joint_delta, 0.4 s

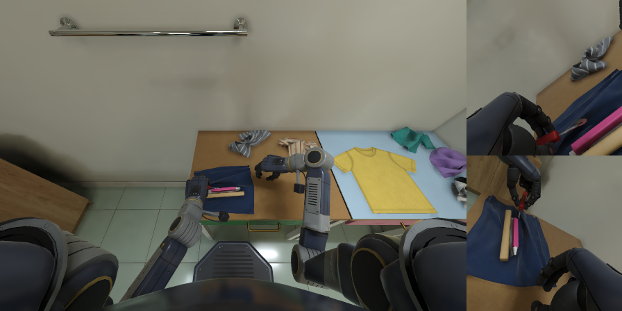R joints 12 9 -2 103 44 -97 -66, 414 -131 858, 5 12 -99, 38 92 13, 20, tips 15 29 124, 24 64 125, 7 64 125, -10 40 66, -21 39 60. L joints -19 -31 -11 121 -48 -40 49, 372 114 850, 41 0 -91, -91 0 -41, 9, tips 15 -34 124, 24 -57 125, 6 -59 125, -10 -42 56, -22 -42 51. Torso joints 597. Base. Head 0 54. Camera 104 0 1448, 58 0 -81, 0 -100 0

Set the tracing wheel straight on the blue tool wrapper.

R549499542511552453467499t500500500i500500500m500500500r500500500l500499500 L540495355433207490734491t502482494i497509497m499507496r500500501l501501501 T499 B500500500 E499500
